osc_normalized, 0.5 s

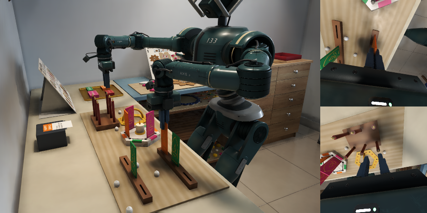R 492 -276 972, -1 0 -100, -1 -100 0, 25. L 397 182 917, 0 0 -100, -100 1 0, 3. Base. Camera 754 944 1294, -39 -86 -34, -91 41 -1

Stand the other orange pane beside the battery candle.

[0.000, 0.000, 0.000, 0.000, 0.000, 0.000, 0.54, -0.041, -0.268, 0.599, 0.000, 0.000, 0.000, 1.00, 0.000, 0.000, 0.000]
